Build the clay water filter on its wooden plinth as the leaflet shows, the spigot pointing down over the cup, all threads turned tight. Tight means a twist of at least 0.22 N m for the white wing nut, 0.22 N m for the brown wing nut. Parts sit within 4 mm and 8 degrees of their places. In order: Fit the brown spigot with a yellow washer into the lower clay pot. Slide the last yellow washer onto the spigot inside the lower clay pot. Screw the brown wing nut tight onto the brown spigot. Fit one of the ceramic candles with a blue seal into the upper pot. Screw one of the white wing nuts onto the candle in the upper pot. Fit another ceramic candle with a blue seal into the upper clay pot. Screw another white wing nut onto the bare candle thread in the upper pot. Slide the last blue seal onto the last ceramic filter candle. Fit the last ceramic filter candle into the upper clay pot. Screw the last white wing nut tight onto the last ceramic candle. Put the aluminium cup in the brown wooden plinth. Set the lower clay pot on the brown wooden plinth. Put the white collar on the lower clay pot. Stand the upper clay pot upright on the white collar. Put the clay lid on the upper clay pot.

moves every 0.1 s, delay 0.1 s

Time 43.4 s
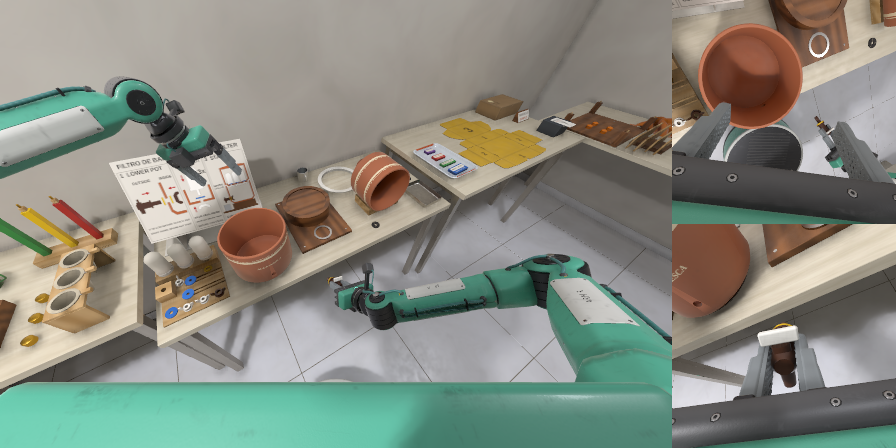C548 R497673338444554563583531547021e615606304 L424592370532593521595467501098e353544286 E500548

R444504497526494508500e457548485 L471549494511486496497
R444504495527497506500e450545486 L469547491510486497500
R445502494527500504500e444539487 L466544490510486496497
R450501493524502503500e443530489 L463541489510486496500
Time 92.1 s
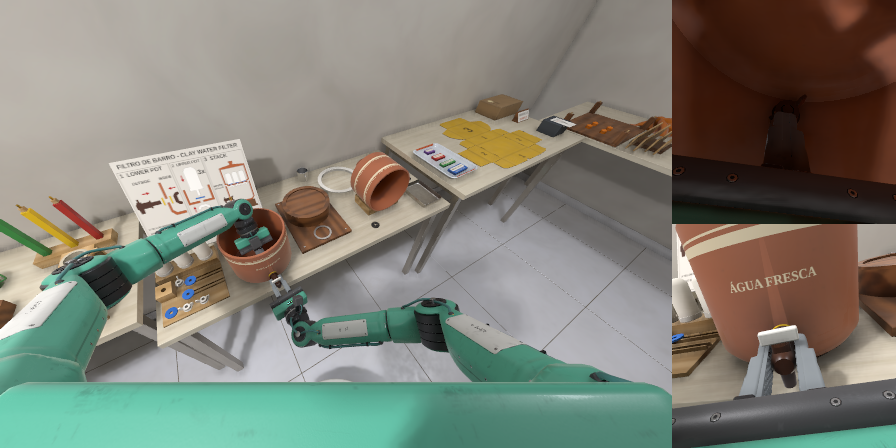C548 R447679346442500582581503558021e562637294 L439674355534583455582498558000e379603301 E500548

hold
L499503499
L502502504
L503501505
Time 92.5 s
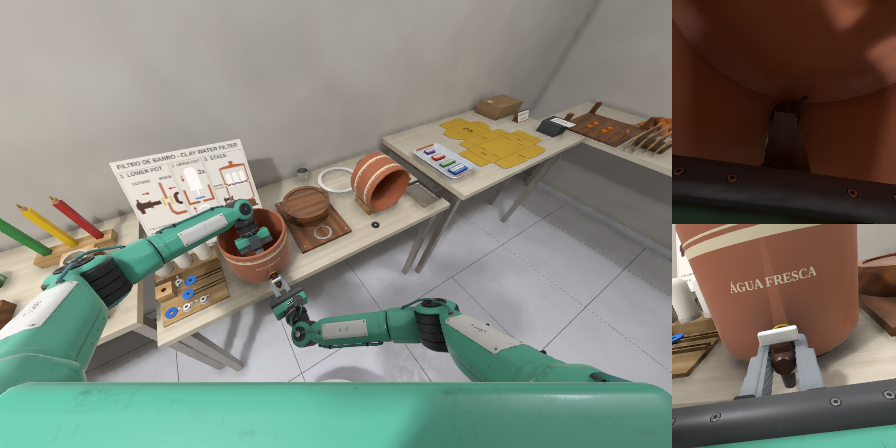C548 R448679346443500582582503557021e562637294 L440674356533583455582499558000e379603301 E500548

R503501502499500500523
hold
hold
hold
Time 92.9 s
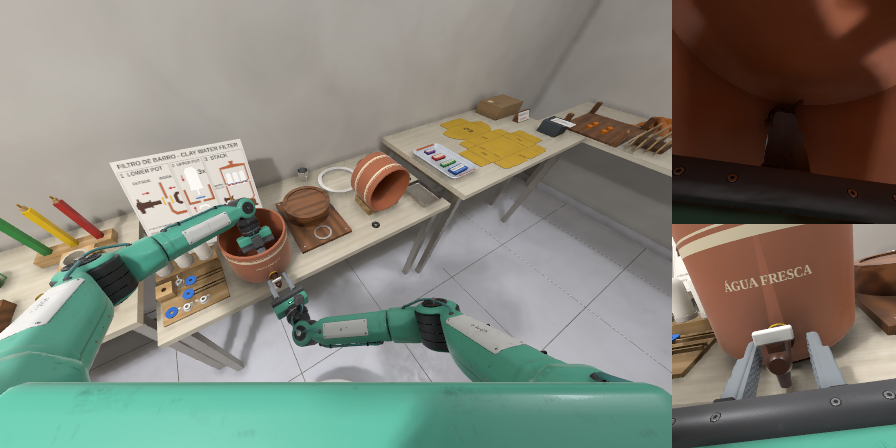C548 R448679347443500582582503557044e562637294 L440674357532583454582500558000e381603303 E500548

R502499495 L500499499
R510499484 L498496503
R521498474e523504495 L495491507
R536493475495503499500e537502495 L495478509
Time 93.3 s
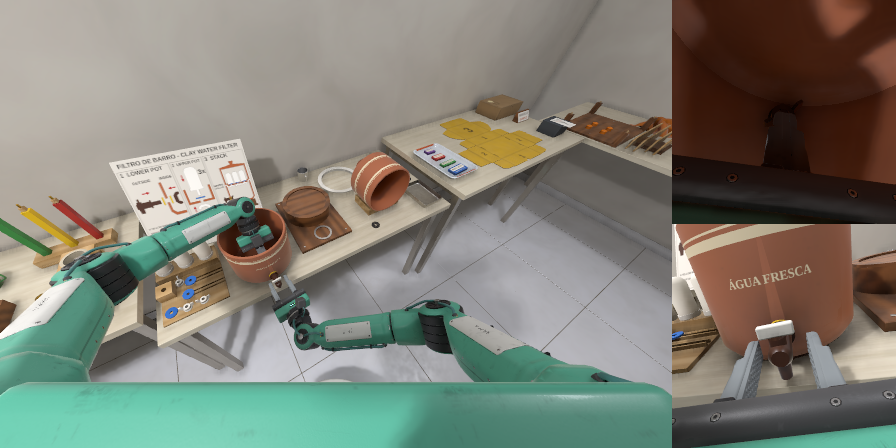C548 R451679342443501582582503557044e565638293 L440674358532583454582500558000e382603303 E500548

R546487484489507499500e545499494 L494465508
R552482493487509500500e549494495 L492455509502501500500
R554480499487509500519e548490496 L489453507505504501500
R555479500486510499500e547487497 L480456498512509503500
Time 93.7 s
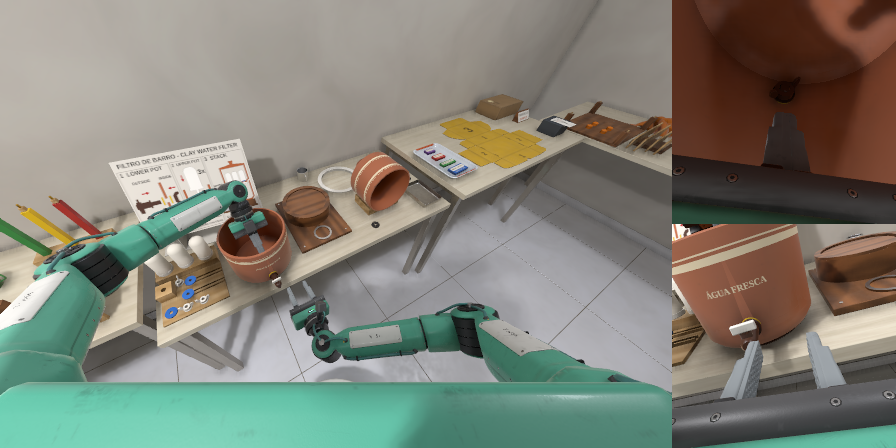C548 R470674337451514586587510548045e583637291 L436658362532584456583499556000e379597304 E500548

R556480498485510499500e545486496 L472460488518513504500
R554481497486510499500e543484495 L468463481520515504500
R552481498486510499500e540482495 L469463479521515504535
R548483498487509500500e535481496 L469464480521515504500
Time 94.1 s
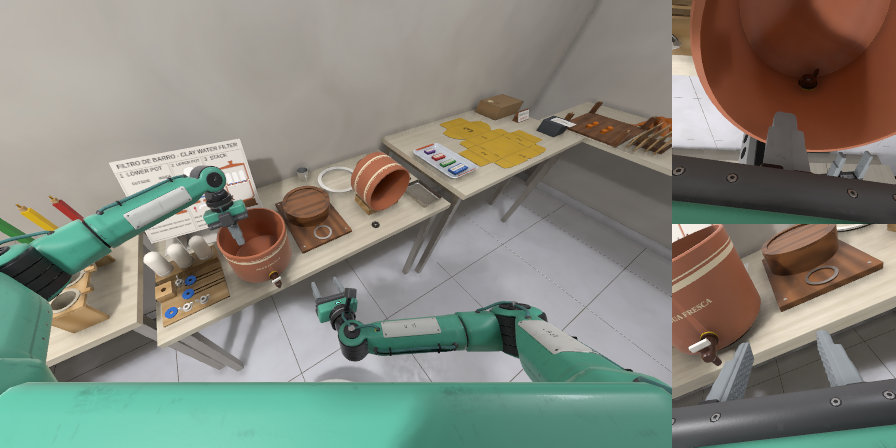C548 R494665336464534587593517532063e603631289 L424642357519595475592491538000e364586295 E500548

R539487498490507500500e528484497 L470467481519515504500
R523492500 L473470483517514504500
R508497500 L479476486514511503500
R501500500500501500500 L488486492508506502500
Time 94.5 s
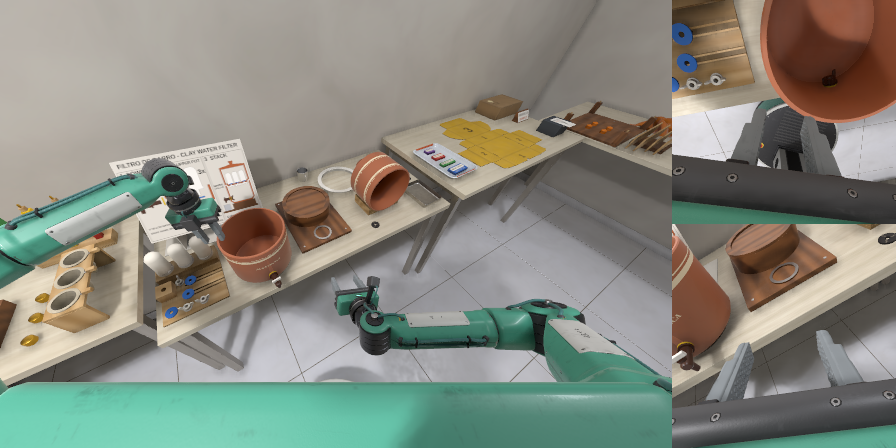C548 R507661336471545584595520523063e615625287 L411628350511599499598489515035e350576278 E500548

L496495497503502501500
R500500500500500500500
hold
hold
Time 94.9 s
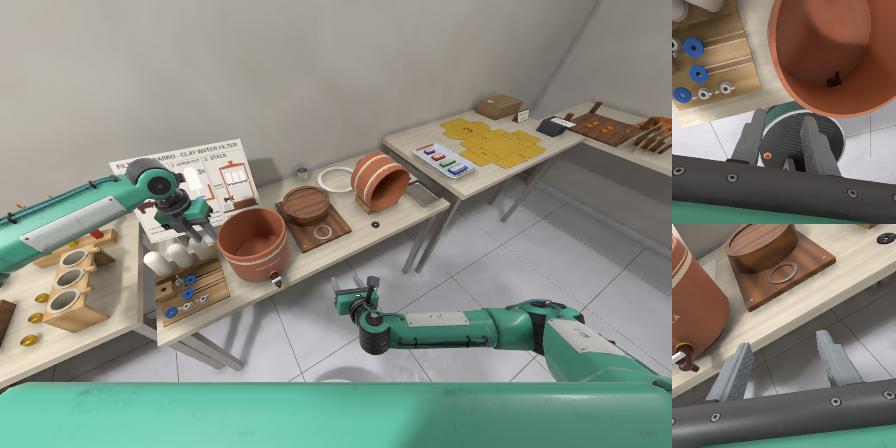C548 R507661336471545585595520522063e615625287 L409626348510599504599490511035e347573273 E500548

R501499498 B502506507
B505516521
B508527535
B510536548
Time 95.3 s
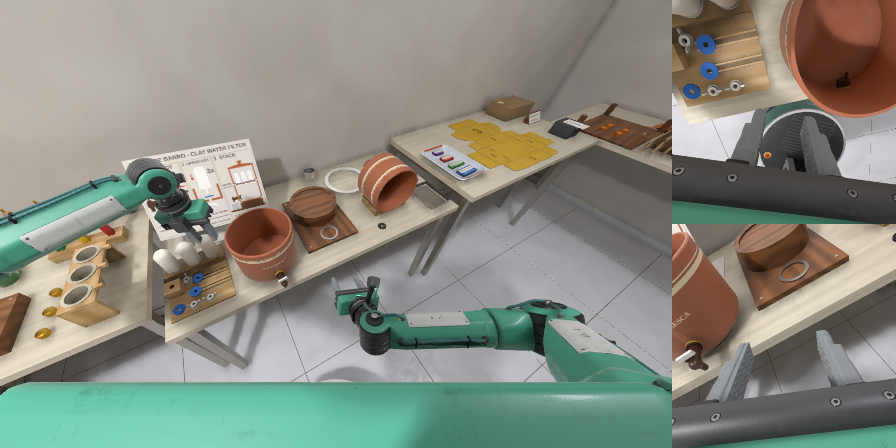C548 R506661336471545585595521522063e615625285 L409626349509600504599491511035e347573275 E500548

B512545558
L499499498 B514552567
B515555571
B515555573
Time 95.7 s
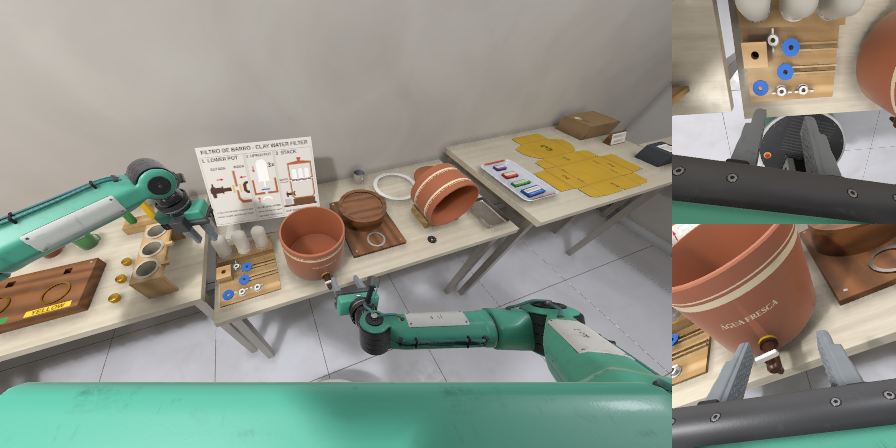C548 R507661336471545585595520522063e614625287 L409626348510599504599490511035e347573273 E500548

B514554571
B513551567
B512545559
B510537550
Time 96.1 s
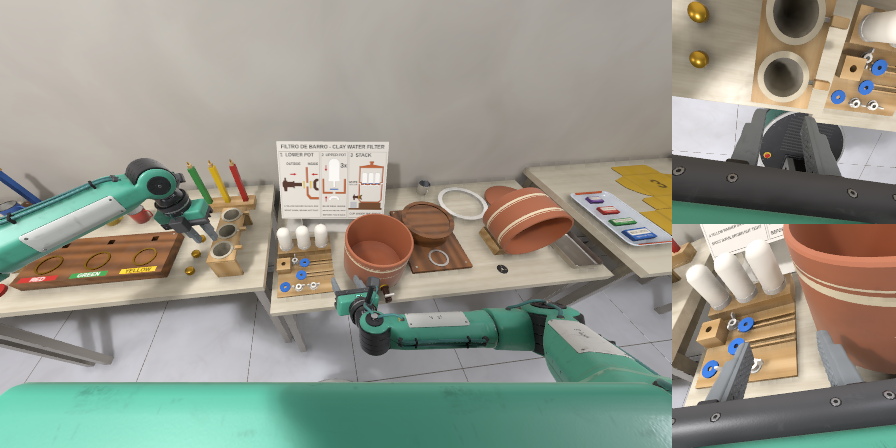C548 R507661335471545585595520522063e619625283 L410626348510599504599490511035e352573275 E500548

B508527536
B505517523
hold
hold
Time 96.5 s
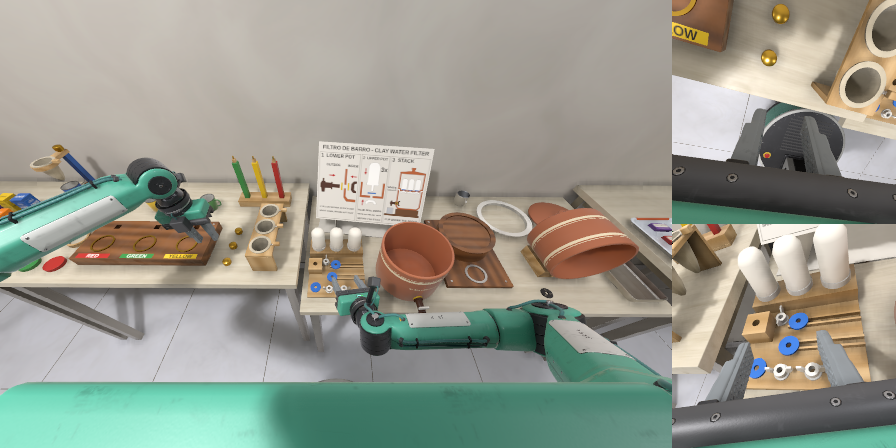C548 R508661336471545585596520522063e617625286 L411626348510599504599489511035e349573273 E500548

hold
hold
hold
hold
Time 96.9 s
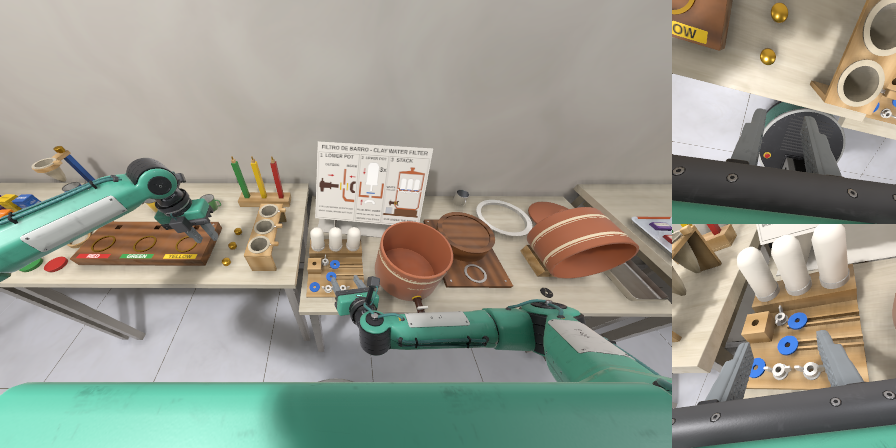C548 R507661336471545585595520522063e614625287 L409626348510599504599490511035e347573273 E500548

hold
hold
hold
hold
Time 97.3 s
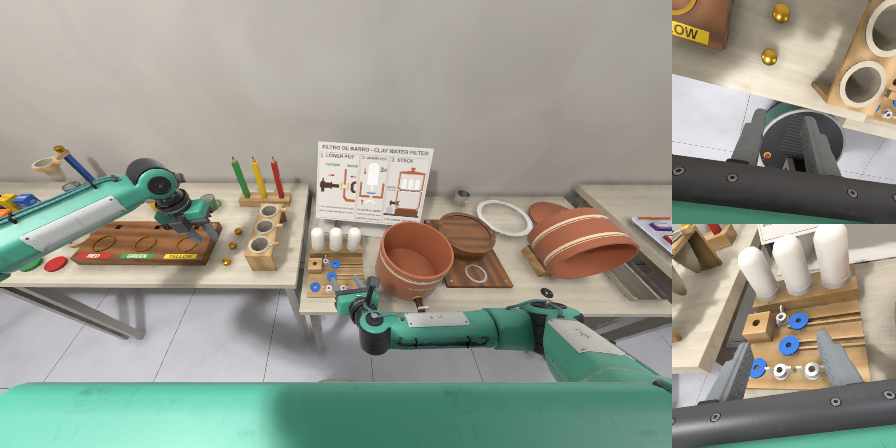C548 R507661336471545585595520522063e615625287 L409626348510599504599490511035e347573273 E500548

R501499514492503502500
R502497528485507505500
R501495536480510506500e490487524
R500495538478512505500e485485529
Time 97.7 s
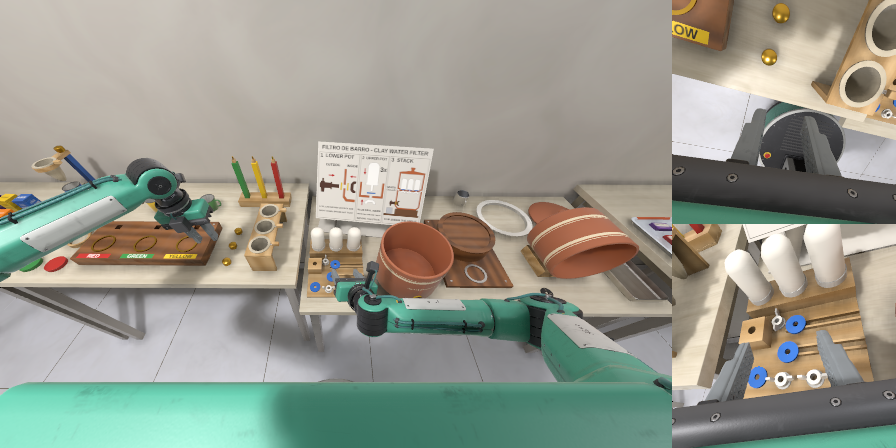C548 R507660342473553581596525515063e614623290 L409626348510599504599490511035e347573273 E500548

R498492537478513504500e479486529
R497492535478515503500e475489528
R496491533478516502500e469490528
R496491530479517500500e465491527
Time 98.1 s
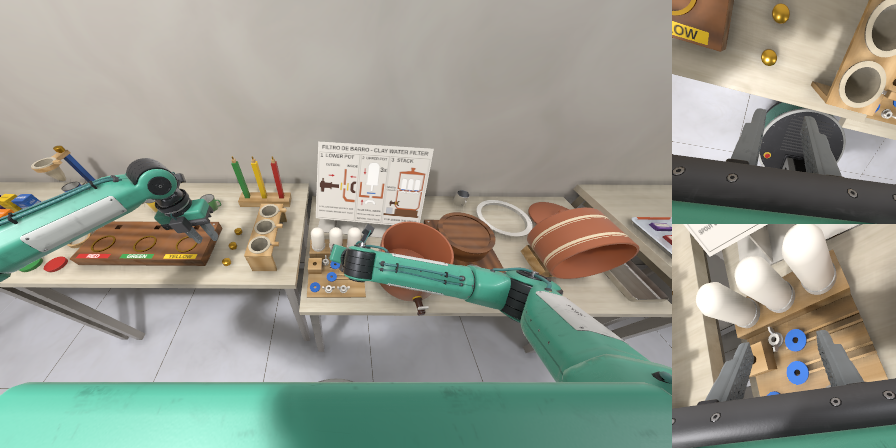C548 R506658360486578561593531482063e605618302 L409626348510599504599490511035e347573273 E500548

R495491528481518498500e461491525
R494492527482519497500e457490524
R494494525483519497500e455489522
R493495523484519497500
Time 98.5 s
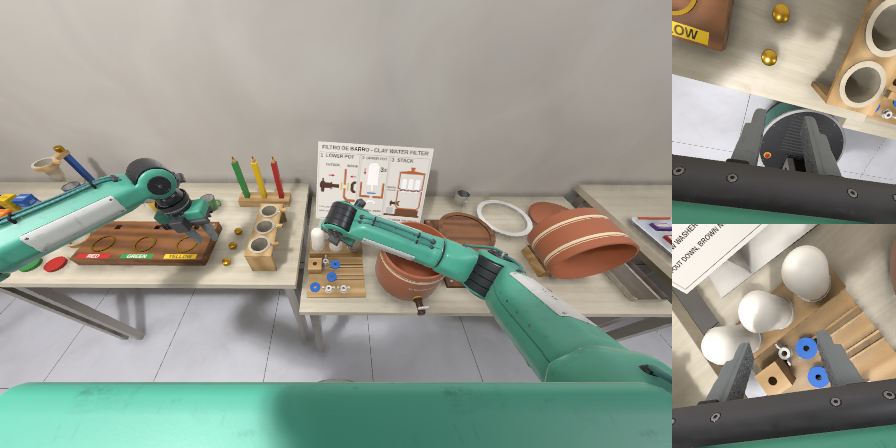C548 R503655373502592538584519450063e589614313 L410626348510599504599490511035e347573273 E500548

R493496521486518497500
R494496518489516497500
R496497515492512498500
R498497511494508499500
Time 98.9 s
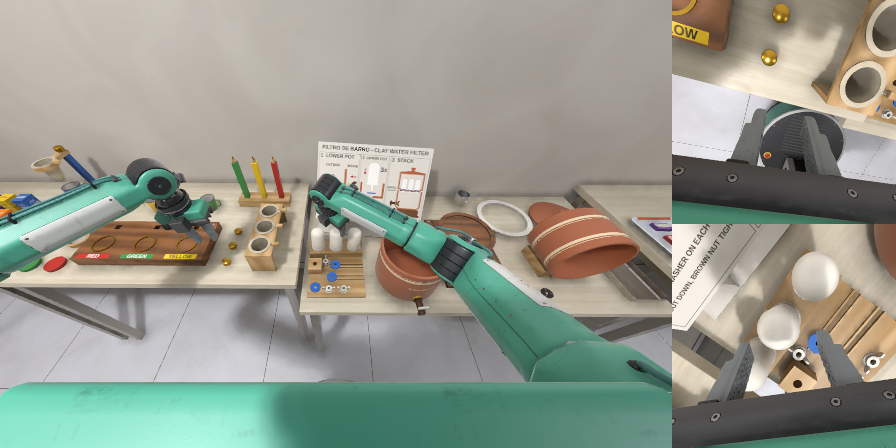C548 R500653382513598517569503428063e571609319 L410626348510599504599490511035e348573272 E500548

R499498506497505500500
hold
hold
hold
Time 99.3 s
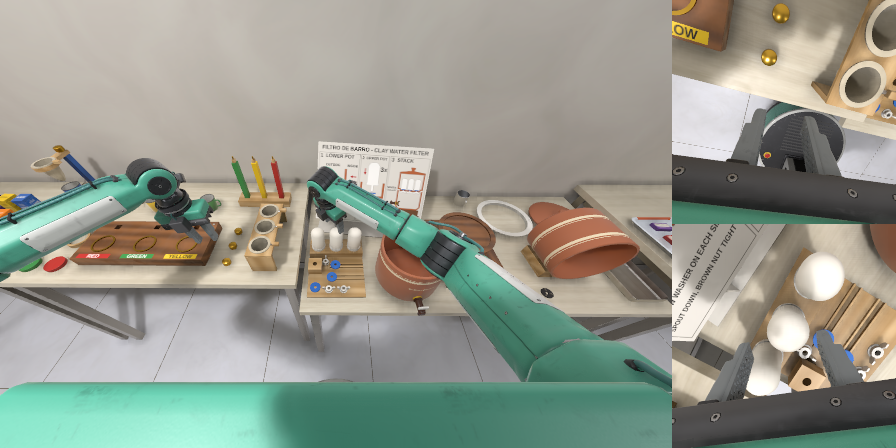C548 R500653384514598512564500424063e566607321 L410626348510599504599490511035e348573273 E500548

hold
hold
R506515500
R510531501
R508539500500500499500
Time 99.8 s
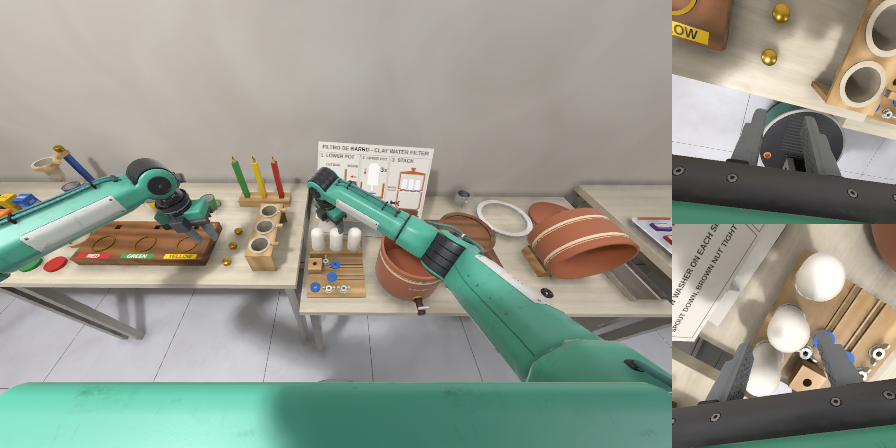C548 R500655385514598512565500424063e566607321 L410626348510599504599490511035e348573273 E500548

R503538500e493508495
R500532499
R501522499
R501511499
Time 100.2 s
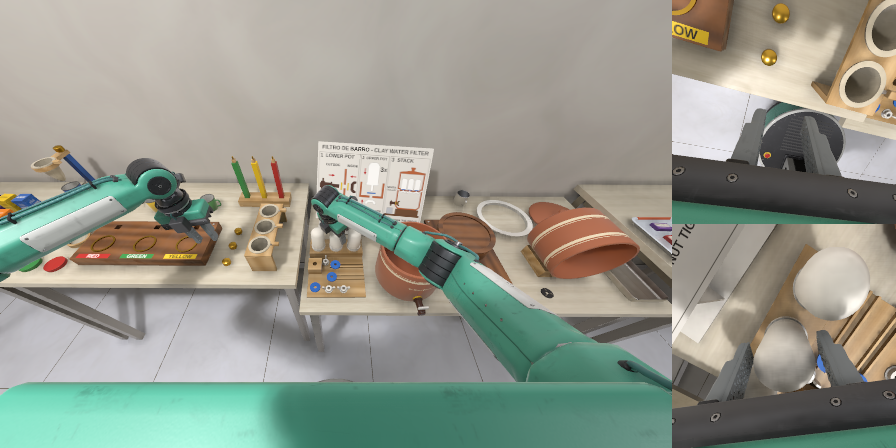C548 R502671385516598512565499424063e565612318 L410626348510599504599490511035e347573272 E500548

R501503499
hold
hold
R501498499500500501460
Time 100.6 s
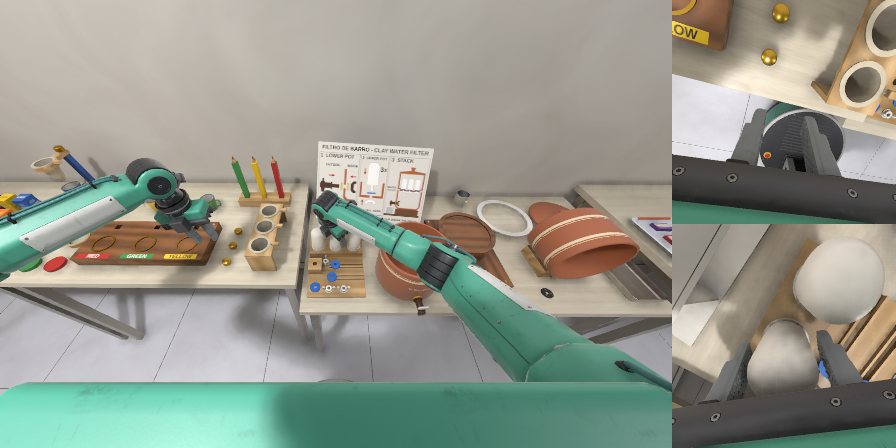C548 R502675385515598512565499424063e564613317 L410626348510599504599490511035e347573273 E500548

R501498499500500501460
R501499499500500500460
R501499499500500500490
R501496499500500500490
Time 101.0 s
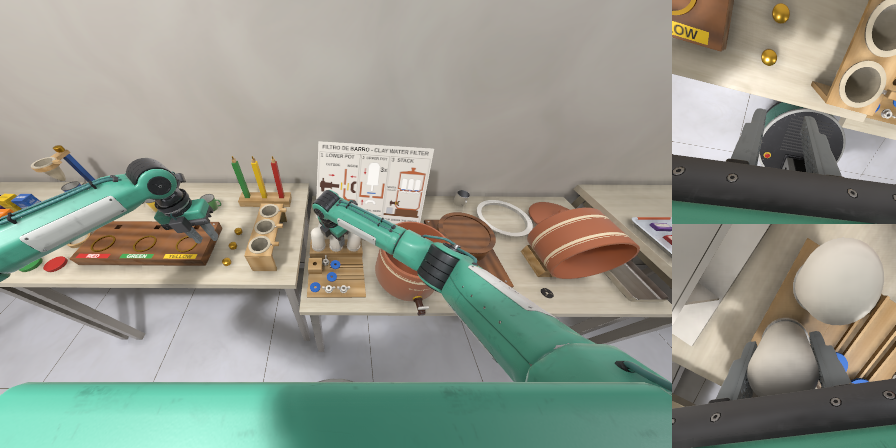C548 R502675385515598512565500424050e564613317 L410626348510599504599490511035e347573273 E500548

R501481499500500500490
R500465496501500500500
R497465479503501502500
R495479460504501503500e521510492
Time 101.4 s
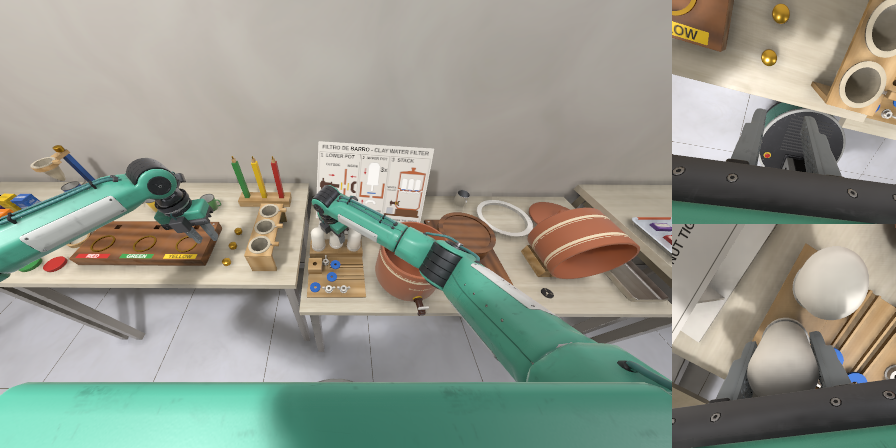C548 R502668384515598513565500424050e566612318 L410626348510599504599490511035e348573272 E500548

R496500455502500502500
R496514459499499501500
R498515467497499499500
R500507476497500497500
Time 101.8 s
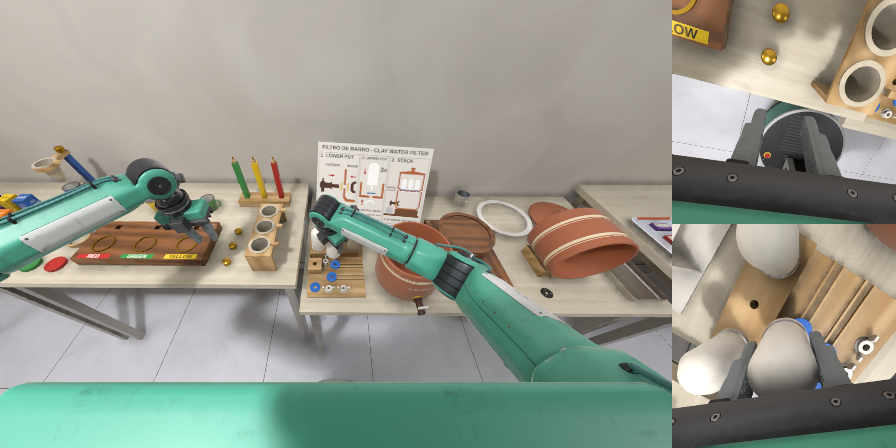C548 R499666368512598516565505424050e573618313 L410626348510599504599490511035e347573273 E500548

R501501486498500497500
R501499494
hold
hold
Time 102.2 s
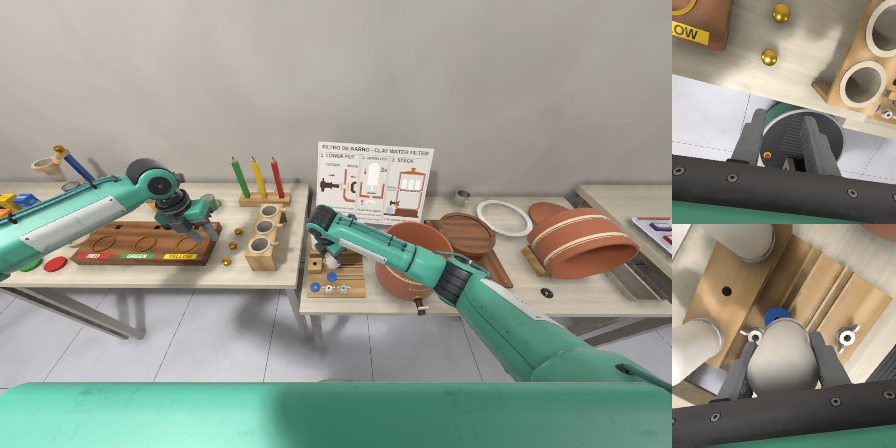C548 R500668362515598513565500424050e574620311 L410626348510599504599490511035e348573273 E500548

R498502490501499505500
R495504481502499508500
R497502478501500502500e505507493
R499499482499502495500e494500501
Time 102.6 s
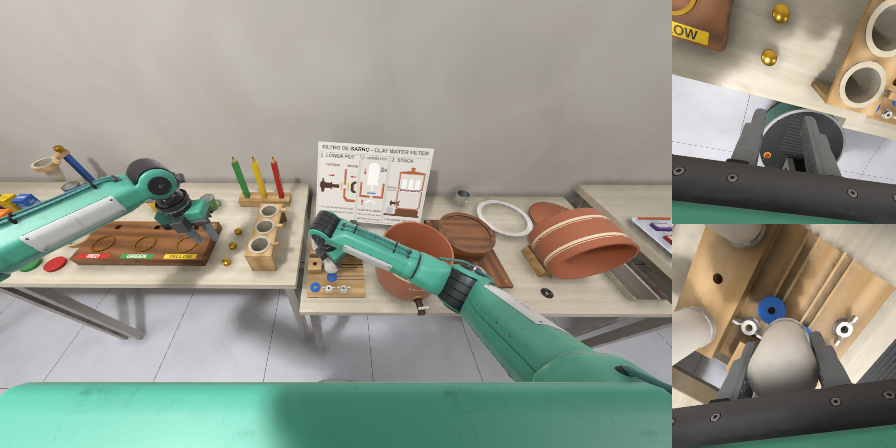C548 R498669357509599514565505424050e576623308 L410626348510599504599490511035e347573273 E500548

R499503489498502495500
R500508495499501497500
R501508498
R502506499
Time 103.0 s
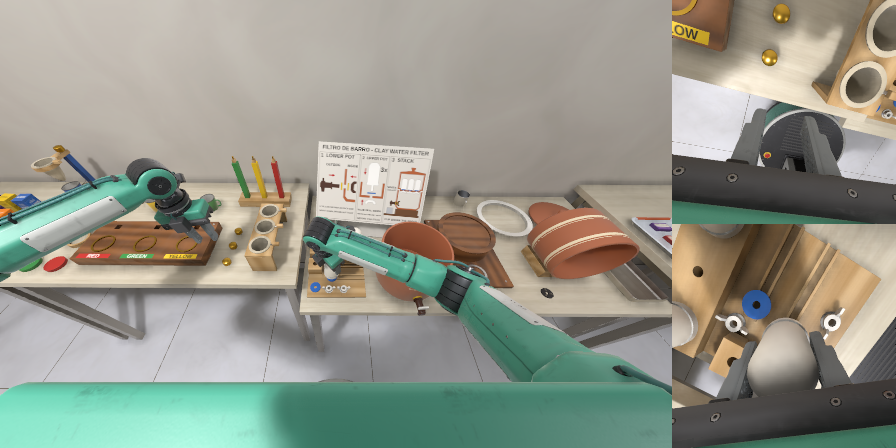C548 R498671353515598513564500423050e575624308 L410626348510599504599490511035e348573273 E500548

R501503500
R501501501
R501502501
R501503501
